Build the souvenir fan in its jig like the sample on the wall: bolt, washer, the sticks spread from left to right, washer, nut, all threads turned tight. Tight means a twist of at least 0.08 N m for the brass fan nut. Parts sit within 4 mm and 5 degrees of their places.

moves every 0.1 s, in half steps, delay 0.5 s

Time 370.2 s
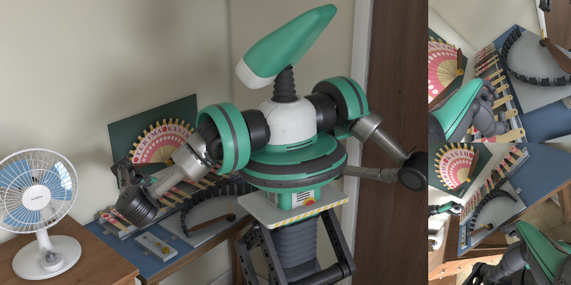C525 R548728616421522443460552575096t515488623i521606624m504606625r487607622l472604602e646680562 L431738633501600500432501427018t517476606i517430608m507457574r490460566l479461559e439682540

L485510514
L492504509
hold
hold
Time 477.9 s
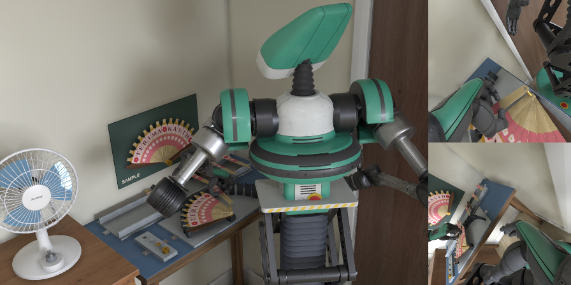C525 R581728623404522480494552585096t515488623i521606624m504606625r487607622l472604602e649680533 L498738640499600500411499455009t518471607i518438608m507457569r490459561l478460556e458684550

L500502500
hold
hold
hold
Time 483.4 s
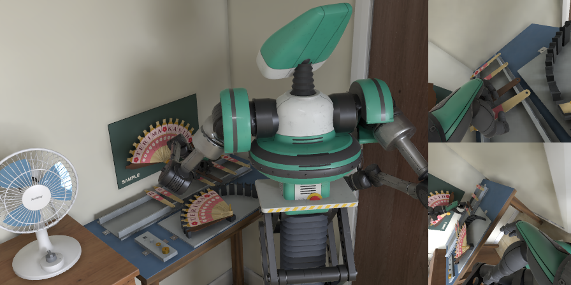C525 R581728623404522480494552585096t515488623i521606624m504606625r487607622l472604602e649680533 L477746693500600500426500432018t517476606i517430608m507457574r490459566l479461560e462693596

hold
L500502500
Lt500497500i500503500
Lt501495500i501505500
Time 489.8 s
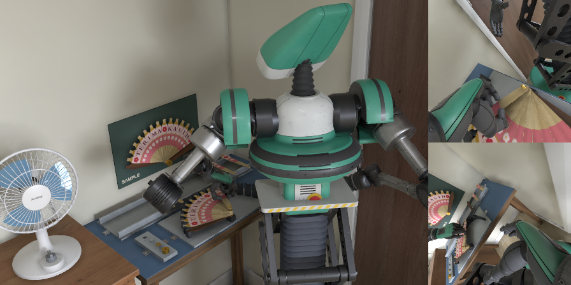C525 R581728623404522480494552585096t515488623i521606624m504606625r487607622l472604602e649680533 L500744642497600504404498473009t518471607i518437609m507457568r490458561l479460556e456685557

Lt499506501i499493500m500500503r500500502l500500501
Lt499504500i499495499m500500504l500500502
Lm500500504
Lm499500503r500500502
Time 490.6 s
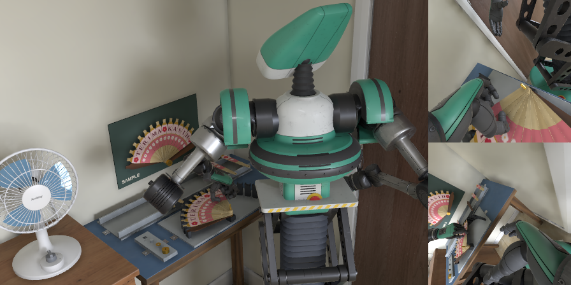C525 R581728623404522480494552585096t515488623i521606624m504606625r487607622l472604602e649680533 L500744642497600504404498473018t517477607i517430608m507457572r490458563l478460558e456685556

Lr500501501
L500494500
L499484502e503500499
L494470503
L486462504498496499500
L466464509498490499500
L444472515498484499500
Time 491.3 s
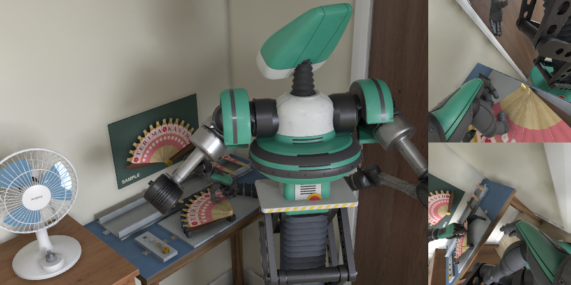C525 R581728623404522480494552585096t515488623i521606624m504606625r487607622l472604602e649680533 L500744642497600504404498473018t517477607i517430608m506457574r490460565l478461559e456685556

L420486523498478499500
L403498527498472499500
L393504531498468499500
L391506530498468499500
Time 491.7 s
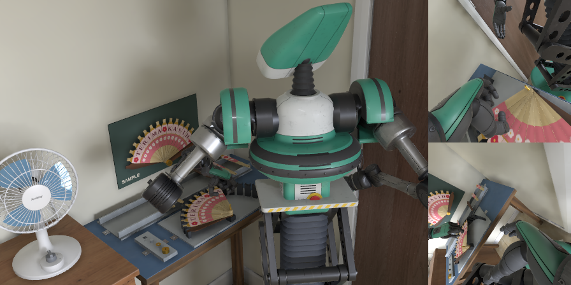C525 R582728622404522480494552585096t515488623i521606624m504606625r487607622l472604602e649680533 L497737643498600503405499470018t517477607i517430608m506457574r490460566l478461559e455683556

L393508531498470499500
L396510533498472499500
L407520534498476499500
L421530532500480500500
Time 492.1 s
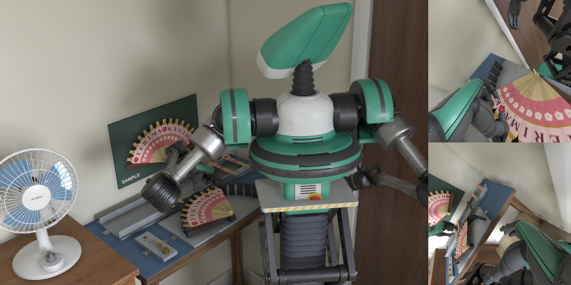C525 R581728623404522480494552585096t515488623i521606624m504606625r487607622l472604602e649680533 L478735648499600502412500453018t517477607i517430608m506457574r490460566l478461559e454682556

L441538534500488500500
L457540534
L469532529
L480520521
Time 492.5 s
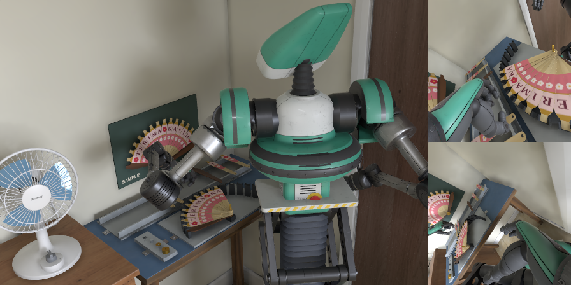C525 R581728622404522480494552585096t515488623i521606624m504606625r487607622l472604602e649680533 L457737655500600500423500436018t517477607i517430608m506457574r490460566l478461559e453683561

L488508514
L493502508
L496502503
hold
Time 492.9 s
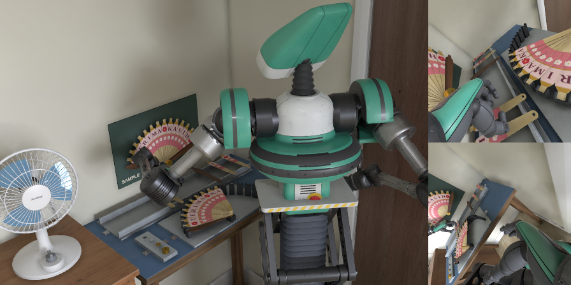C525 R581728623404522480494552585096t515488623i521606624m504606625r487607622l472604602e649680533 L447744662501600500427501432018t517477607i517430608m506457574r490460566l478461559e452685570

hold
hold
hold
L503504499
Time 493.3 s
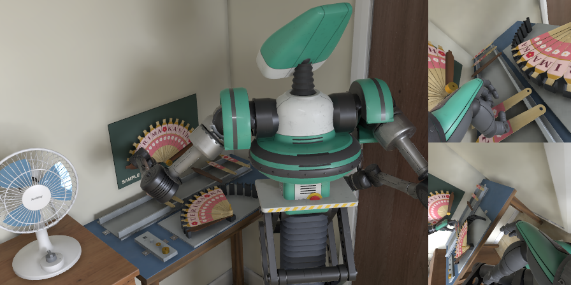C525 R581728622404522480494552585096t515488623i521606624m504606625r487607622l472604602e649680533 L445746664500600500427500432018t517477607i517430608m506457574r490460566l478461559e451685572

L503510499
L504516500
L504520500
L503518499
L501512498
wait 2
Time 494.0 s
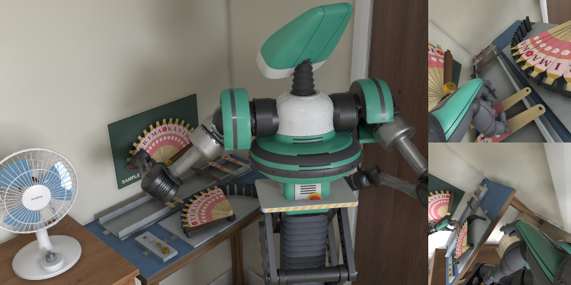C525 R581728623404522480494552585096t515488623i521606624m504606625r487607622l472604602e649680533 L445747664500600500427500432018t517477607i517430608m506457574r490460566l478461559e452686573

Lt500497500i500503500
Lt501495500i501505500
Li501505500
Lt500497500i500505500
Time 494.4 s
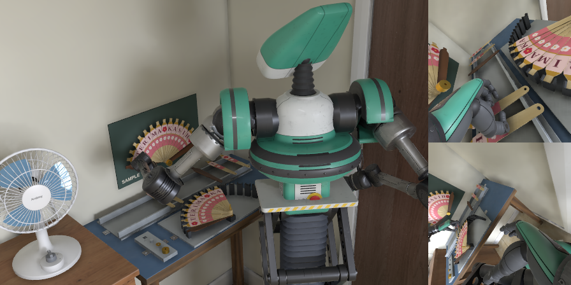C525 R581728623404522480494552585096t515488623i521606624m504606625r487607622l472604602e649680533 L446750664500600500427500432018t517477607i517430608m506457574r490460566l478461559e453686573

Li500505500
Lt500498500i501505500
Lt500501499i500501499
Lt500499498i500502498m500500499r500500499l501500499
Lm500500497r500500497l501499498
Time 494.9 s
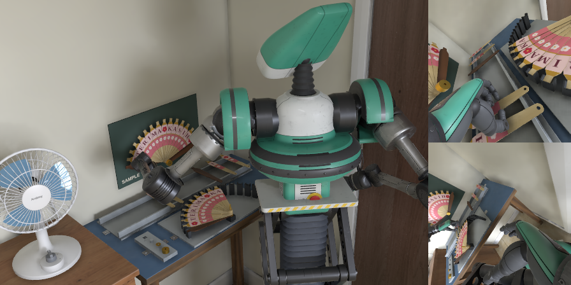C525 R581728623404522480494552585096t515488623i521606624m504606625r487607622l472604602e649680533 L446750664500600500427500432011t518472607i518435608m506457574r490460566l478461559e453686573

Lt500497499i500503499l501500497
Lm500500497r500500497l500500498
Lm500500497r499499498l500499498
Lt500499499
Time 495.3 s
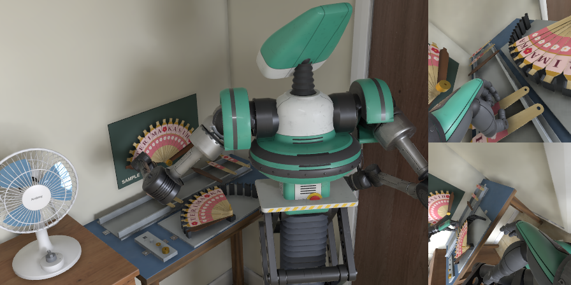C525 R581728623404522480494552585096t515488623i521606624m504606625r487607622l472604602e649680533 L446750664500600500427500432010t517472607i518438608m506457574r490460565l478461559e453686573

hold
L500494500
L500484500
L500466500
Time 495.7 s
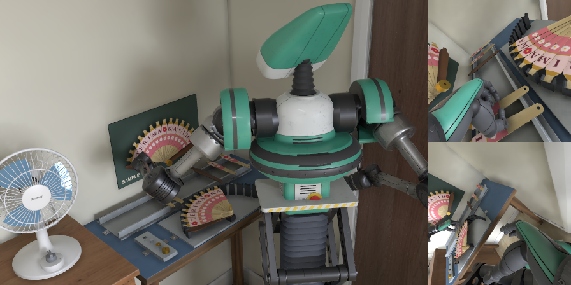C525 R581728623404522480494552585096t515488623i521606624m504606625r487607622l472604602e649680533 L446750664500600500427500432009t518471607i518437608m507457570r490460562l479461556e453686573

L502454501
L508446498500504500500
L519446494500506500500
L542458486500512500500
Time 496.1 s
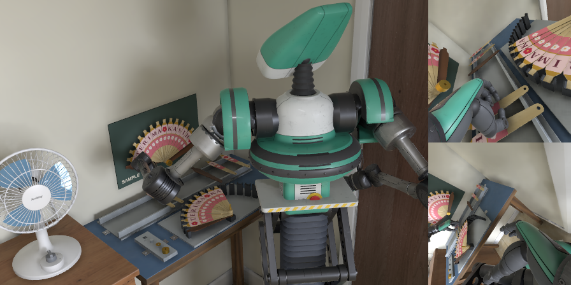C525 R581728623404522480494552585096t515488623i521606624m504606625r487607622l472604602e649680533 L446749664500600500427500432009t518471606i518437608m507457568r490459561l479460555e452686572

L562472479500520500500
L583488472498526499500
L597496468498530499500
L606500464500532500500
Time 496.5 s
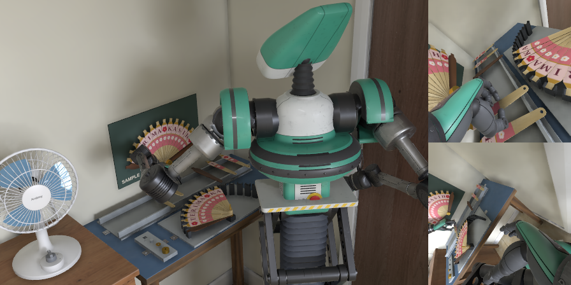C525 R581728623404522480494552585096t515488623i521606624m504606625r487607622l472604602e649680533 L447739664500600500426500433009t518471606i518437608m507457568r490459561l479460555e450683570

L606502464501534498500
L606502464499534497500
L605502466499532497500
L603504465500530500500
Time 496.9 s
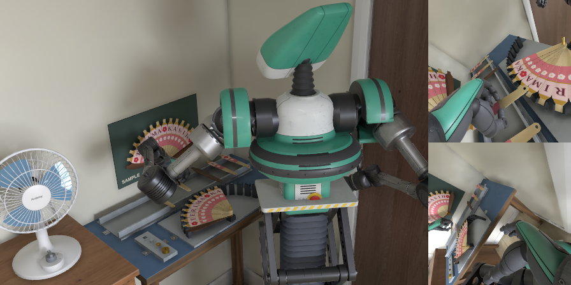C525 R581728622404522480494552585096t515488623i521606624m504606625r487607622l472604602e649680533 L463734658500600500415500447009t518471606i518437608m507457568r490459561l479460555e451683565

L599504467501530498500
L583506472499526497500
L563506480499520497500
L539508487500512500500
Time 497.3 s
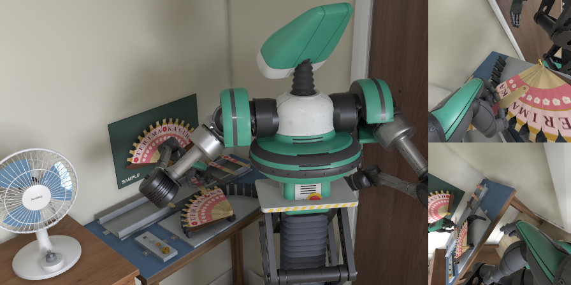C525 R581728622404522480494552585096t515488623i521606624m504606625r487607622l472604602e649680533 L485735650500600500405500469009t518471606i518437608m507457568r490459561l479460555e452683563

L519508494500506500500
hold
hold
hold
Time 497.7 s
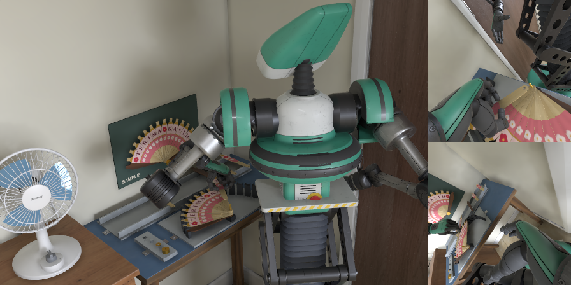C525 R582728622404522480494552585096t515488623i521606624m504606625r487607622l472604602e649680533 L503736643500600500401500487009t518471606i518437608m507457568r490459561l479460555e453684564

hold
hold
hold
hold
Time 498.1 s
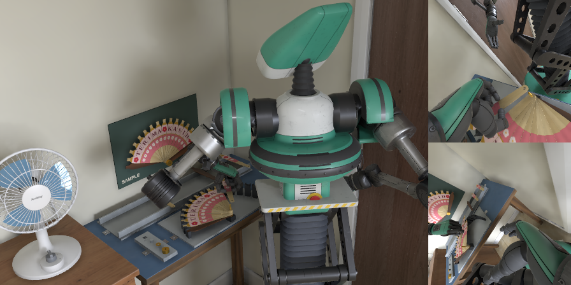C525 R581728623404522480494552585096t515488623i521606624m504606625r487607622l472604602e649680533 L505737642500600500401500490009t518471606i518437608m507457568r490459561l479460555e453685565

L498504499
L495506497502502501500
L493508496504502502500
L493510496
L495512497502500501500
L498512499
L500510500
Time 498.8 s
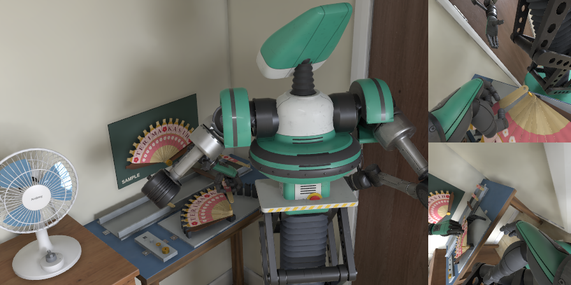C525 R581728623404522480494552585096t515488623i521606624m504606625r487607622l472604602e649680533 L504737642500600500401500490009t518471606i518437608m507457568r490459561l479460555e453685564

L500508500
hold
L500502500
hold
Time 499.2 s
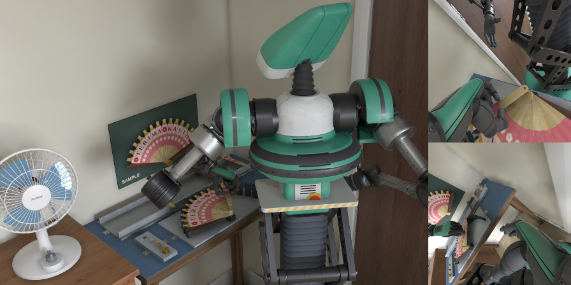C525 R581728622404522480494552585096t515488623i521606624m504606625r487607622l472604602e649680533 L503739642499600502400499490009t518471606i518437608m507457568r490459561l479460555e453685563

hold
L500510500
L500518500499500502500
L500520500
L500514500498500499500t499499500
L500508500t499500500i500501500
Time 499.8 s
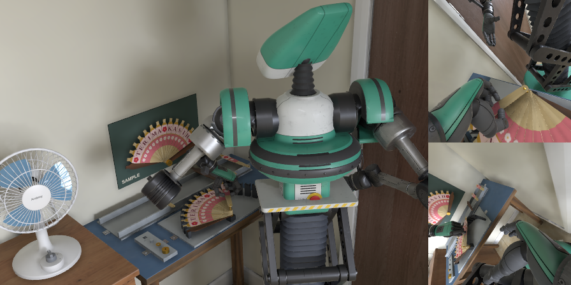C525 R581728623404522480494552585096t515488623i521606624m504606625r487607622l472604602e649680533 L503740642499600502400499490009t518471606i518437608m507457568r490459561l479460555e453685563

Lt500501500i500499500
Li500498500
Lt500502500i499497500
Lt499505500i499493499m500500503r500500502l500500502
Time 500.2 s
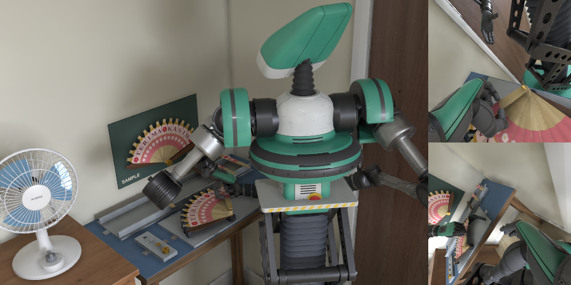C525 R581728623404522480494552585096t515488623i521606624m504606625r487607622l472604602e649680533 L503744642498600501400499490009t518471607i518437608m507457568r490459561l479460555e454686564

Lt499504500m500500504r500501503l500501503
Lm500500504
Li500499500m500500503r500500502l501501502
Lr500500502
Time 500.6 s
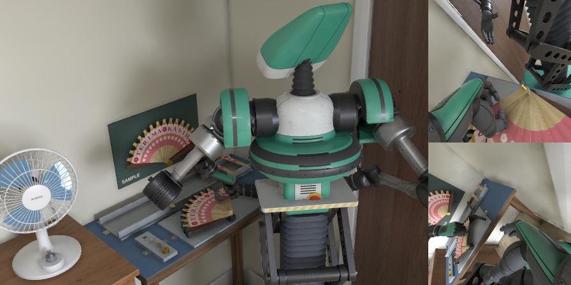C525 R581728623404522480494552585096t515488623i521606624m504606625r487607622l472604602e649680533 L503744642499600501400499490011t518472607i517436608m507457568r490459561l479460555e454686564

hold
hold
L500492500
L501482503
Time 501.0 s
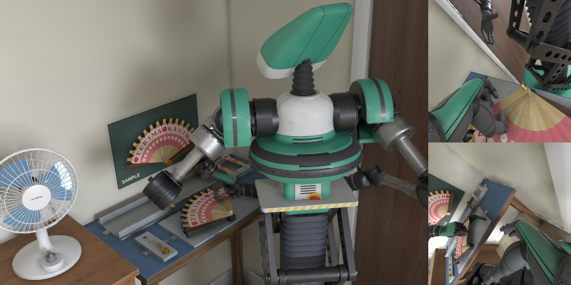C525 R581728623404522480494552585096t515488623i521606624m504606625r487607622l472604602e649680533 L503744642499600501400499490018t517476607i517430607m507457574r490460566l479461559e454686564

L500470509500498500500
L501464519500496500500
L502466542500488500500
L504474568500480500500
L507488592500474500500
L508498607500470500500
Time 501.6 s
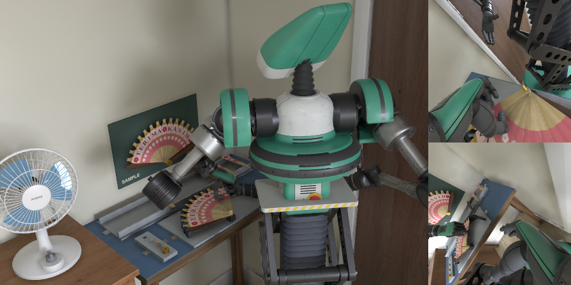C525 R581728623404522480494552585096t515488623i521606624m504606625r487607622l472604602e649680533 L503742642499600501400499490018t517476607i517430607m507457574r490460566l479461559e453685564

L509504614500468500500
L508504616501466498500
L508504616501466498500
L508506616502466501500
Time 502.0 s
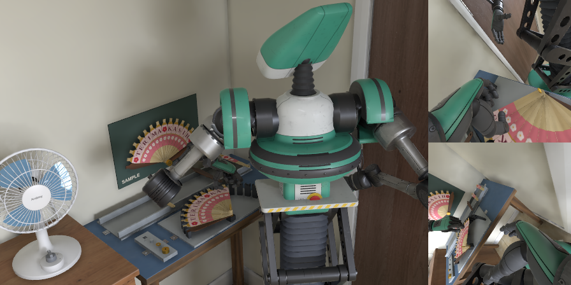C525 R581728622404522480494552585096t515488623i521606624m504606625r487607622l472604602e649680533 L504735655499600500403499477018t517476607i517430607m507457574r490460566l479461559e455688574

L506506615502468501500
L506510612502468501500
L500518602502472501500
L490530586502478501500
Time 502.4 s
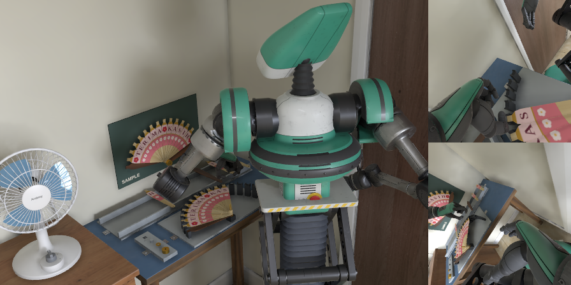C525 R581728623404522480494552585096t515488623i521606624m504606625r487607622l472604602e649680533 L506735676500600500409499458018t517476607i517430607m507457574r490460566l479461559e462694591

L481538565503488499500
L474542548503494499500
L473536533
L478524524
